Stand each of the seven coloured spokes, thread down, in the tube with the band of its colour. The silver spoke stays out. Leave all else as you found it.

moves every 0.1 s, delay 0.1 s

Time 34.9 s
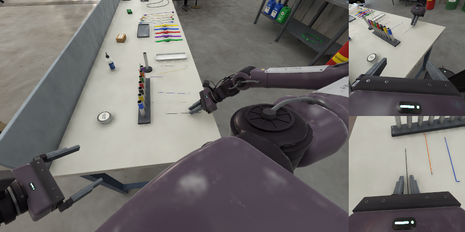C554 R519636355429570497496500600016e604543302 L438599280550556566567523429110e395588166

R500505499
hold
hold
hold
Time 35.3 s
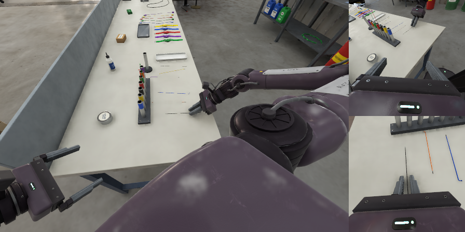C554 R519637356429570497496500600016e603544304 L438599280550556566567523429110e395588166

R500501499500500499485
hold
hold
hold
hold
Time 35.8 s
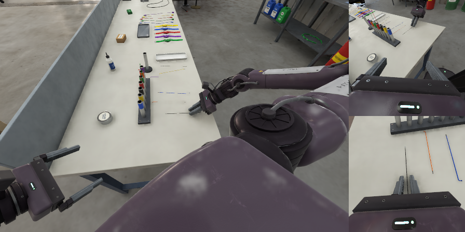C554 R519637356429570497496500600016e603544304 L438599280550556566567523429110e395588166

R500501499
hold
hold
R500493498497503501500e502503495
R499485498493506503500
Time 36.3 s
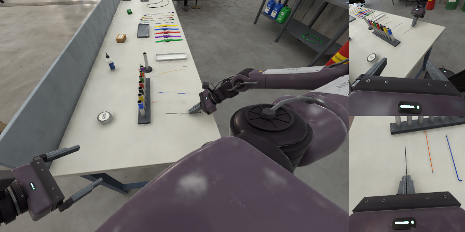C554 R519637356429570497496500600001e603544304 L438599280550556566567523429110e395588167

R498482497490508506500
R498484496488510506500 L500499498
R497486496487510506500
R496486496486509506500
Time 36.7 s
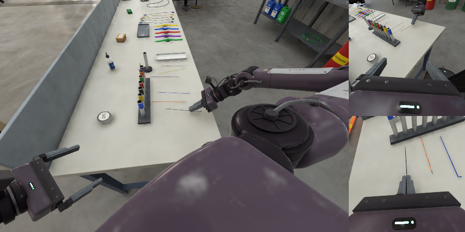C554 R518630355423564496509517598001e605544299 L438599280550556566567523429110e395588166

R495487497485509506500
R495487497486509505500
R495488497488508504500
R496490497490506503500e502507496
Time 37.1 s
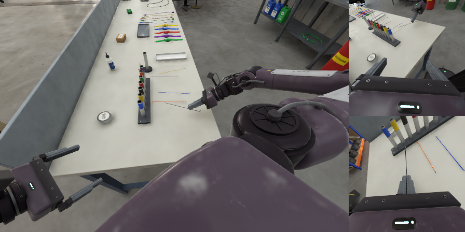C554 R516625354418557494519537591001e606546297 L438599280550556566567523429110e395588166

R498494498495503502500
hold
hold
hold
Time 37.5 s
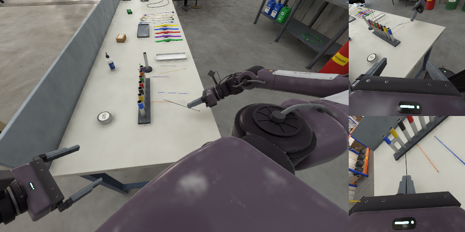C554 R515623354416554494523546586001e607548296 L438599280550556566567523429110e395588166

R498495498496502501500
R495491498491504502500
R493487498487506503500
R492484498485507503500
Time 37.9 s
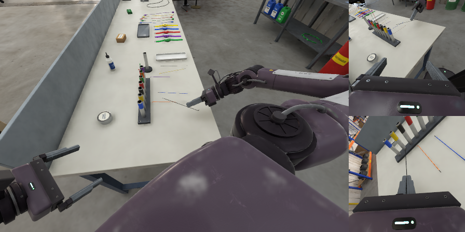C554 R514621353414551492525554580001e607548295 L438599280550556566567523429110e395588166

R492482498484508502500
R491482499483508502500
R490482500483507502500
R490481500483506501500
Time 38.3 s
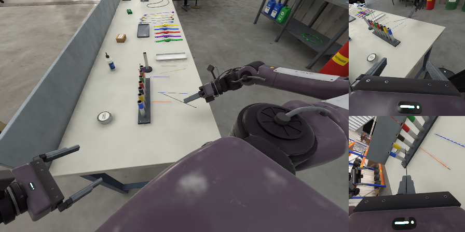C554 R510613353412546490531573560001e607551294 L438599280550556566567523429110e395588166

R489481500483506501500
R489481500483507500500e500510503
R488480501483507499500
R488480501482506499500
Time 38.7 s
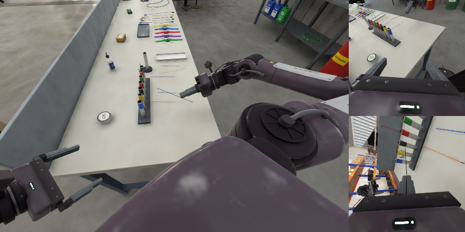C554 R505605354410542488536587535001e607554295 L438599280550556566567523429110e395588166

R487481502482506498500
R487481503483506498500
R487481503483506497500
R486481503483506497500
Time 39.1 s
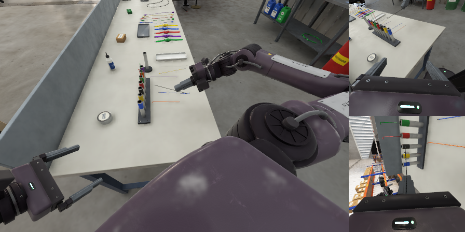C554 R499597356410541485540591507001e605556299 L438599280550556566567523429110e395588166

R486482503483506496500
R486483504483506495500
R485483505484506495500
R485483505484507495500
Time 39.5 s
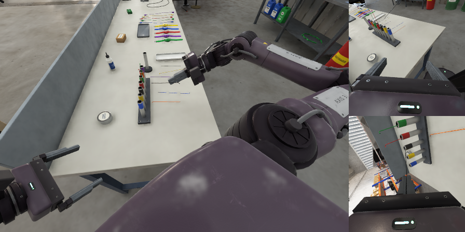C554 R493589358411542482546586479001e603557306 L438599280550556566567523429110e395588166

R485484504484507494500
R484485504484507493500
R484485505484507493500
R484486505485507493500
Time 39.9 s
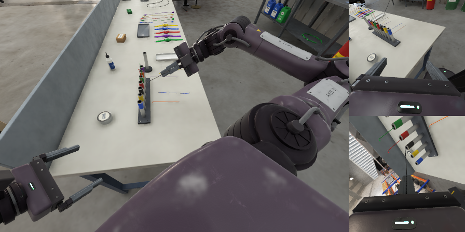C554 R486582361413546480550573453001e598556314 L438599280550556566567523429110e395588166

R483487505485508492500
R483489505485508492500
R483490505486508492500
R483491506487508491500
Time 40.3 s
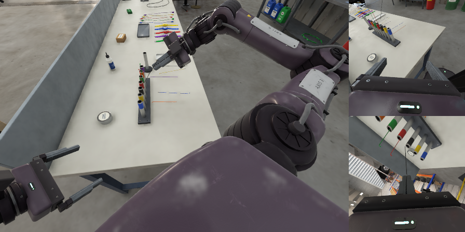C554 R479577364417551479550553432001e592553322 L438599280550556566567523429110e395588166

R483491505487509490500
R483492505487509490500
R484494505488509490500
R484495504489510490500
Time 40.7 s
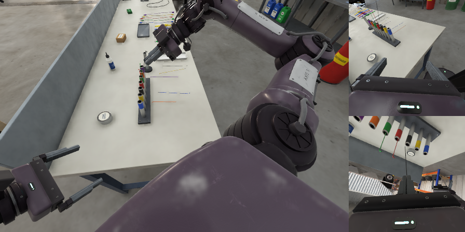C554 R470574367423560478545527415001e581549333 L438599280550556566567523429110e395588166

R484496504489510489500e475485515
R484497504489510489500e474485515
R486498504492509491500
R490501502494507493500
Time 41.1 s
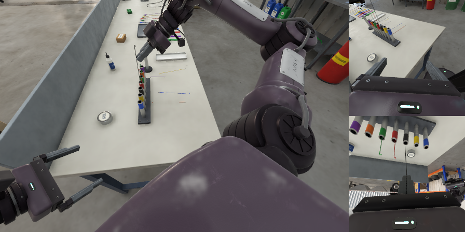C554 R464573370429567479536508407001e573545338 L438599280550556566567523429110e395588166

R494499501496505495500
R497499500497503497500
R498499499
R500499499500501499500
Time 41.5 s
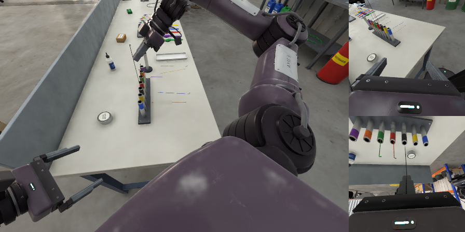C554 R461573371432571479530500405001e567543341 L438599280550556566567523429110e395588166

hold
R500499498
R500500498
R500505499
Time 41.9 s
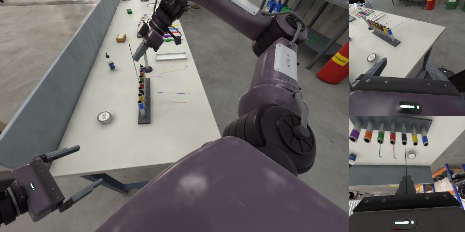C554 R461573371433571480529500404001e567543341 L438599280550556566567523429110e395588166

R500510500
R500510499
R500507499
R501506499
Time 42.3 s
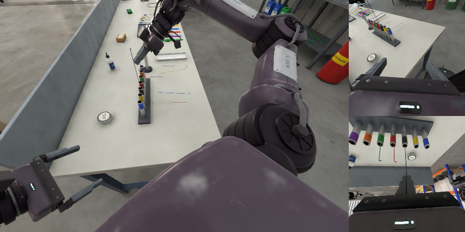C554 R461577371433571480529500404001e567544341 L438599280550556566567523429110e395588166

R501508498
R500514498
R500522499
R500531499
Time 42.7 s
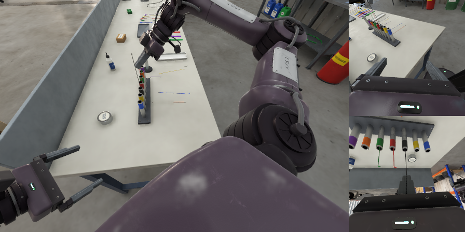C554 R461583371433571480529500404001e568545341 L438599280550556566567523429110e395588166

R500537499
R501538499
R501534499
R501522498
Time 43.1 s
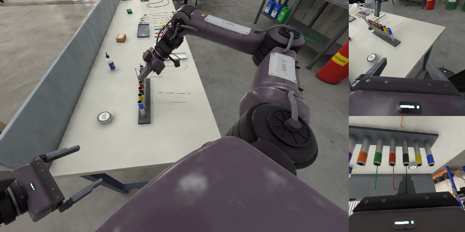C554 R461599371433571480529500404001e570549340 L438599280550556566567523429110e395588166

R500511498
R500504499
R500500499
hold
